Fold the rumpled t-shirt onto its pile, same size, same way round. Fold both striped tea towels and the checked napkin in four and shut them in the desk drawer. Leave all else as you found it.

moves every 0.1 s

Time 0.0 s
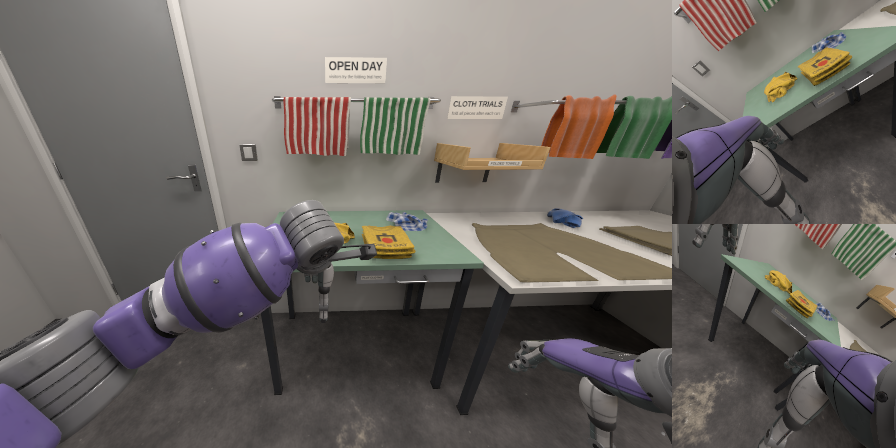C524 R578594295500600500487500599096t515488623i521606624m504606625r487607622e608491228 L491583341500600500513500401096t515512623i521394624m504394625r487393622e430558283 E493523

hold
Re503503498
Re507508494
Re510513490
Re511515489
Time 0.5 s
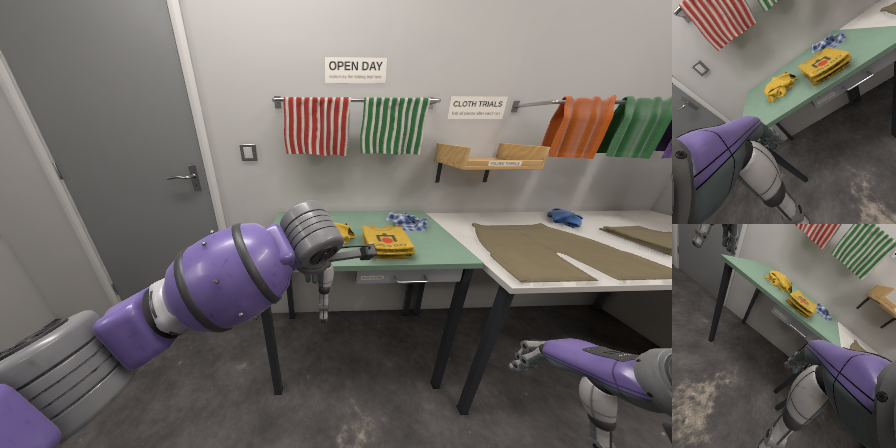C524 R578594295500600500487500599096t515488623i521606624m504606625r487607622e611494226 L491583341500600500513500401096t515512623i521394624m504394625r487393622e430558283 E493523

Re512517489
Re512518489
Re512520488
Re512522489
Re512523489
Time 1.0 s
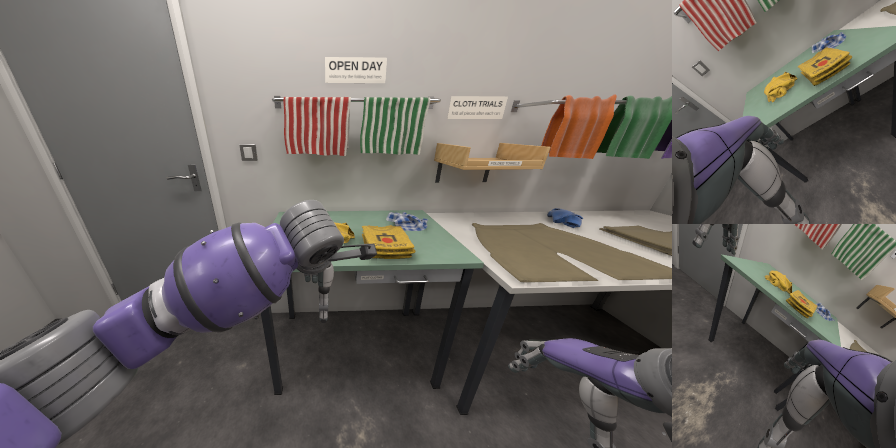C524 R578594295500600500487500599096t515488623i521606624m504606625r487607622e617504220 L491583341500600500513500401096t515512623i521394624m504394625r487393622e430558283 E493523

Re511524489
R499499501e509523491 L497500498
R495494503500497500500e505513496 L485496489500503500500
R491489505500495500500 L472493480500505500500
R489486507500494500500 L464492475500506500500
